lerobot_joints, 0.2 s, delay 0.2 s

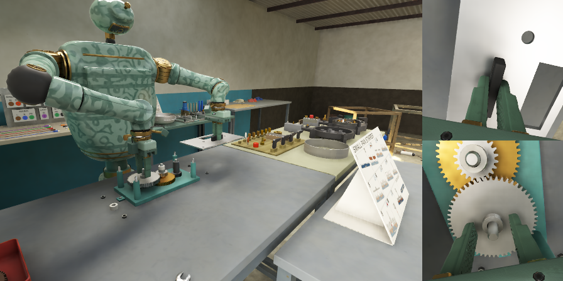R joints 87 25 -109 113 -132 86 -21, 364 -74 73, 0 0 -100, 100 -3 0, 40. L joints 66 61 -70 119 111 -111 0, 399 282 142, 0 0 -100, -100 3 0, 11. Torso joints 368. Base. Camera 1049 -484 399, -64 72 -26, 74 67 1
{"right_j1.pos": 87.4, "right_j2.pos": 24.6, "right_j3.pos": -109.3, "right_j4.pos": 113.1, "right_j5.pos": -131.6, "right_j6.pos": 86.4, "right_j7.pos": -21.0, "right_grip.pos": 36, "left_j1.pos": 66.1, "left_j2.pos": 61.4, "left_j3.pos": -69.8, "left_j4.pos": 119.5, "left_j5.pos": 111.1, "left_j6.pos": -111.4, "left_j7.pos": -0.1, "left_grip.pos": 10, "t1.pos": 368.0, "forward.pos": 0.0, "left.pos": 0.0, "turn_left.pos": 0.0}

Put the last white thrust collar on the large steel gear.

{"right_j1.pos": 93.1, "right_j2.pos": 29.1, "right_j3.pos": -107.2, "right_j4.pos": 117.7, "right_j5.pos": -127.2, "right_j6.pos": 89.3, "right_j7.pos": -24.2, "right_grip.pos": 36, "left_j1.pos": 66.5, "left_j2.pos": 61.3, "left_j3.pos": -69.8, "left_j4.pos": 119.5, "left_j5.pos": 111.6, "left_j6.pos": -111.8, "left_j7.pos": 0.2, "left_grip.pos": 0, "t1.pos": 368.1, "forward.pos": 0.1, "left.pos": 0.0, "turn_left.pos": 0.0}
